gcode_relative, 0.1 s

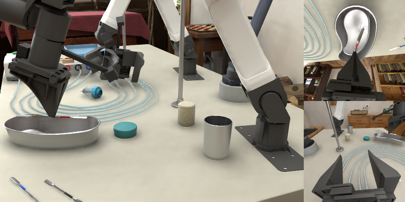R 297 -100 101, -17 97 -16, 96 20 18, 75. L 490 202 66, 34 -8 -94, 27 96 1, 2. Camera 401 846 303, -17 -93 -33, -98 18 0

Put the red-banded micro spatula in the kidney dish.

T2 G91 G1 X1.2 Y-0.5 Z-4.9 A-0.2 B-0.4 C0.2 S0.0
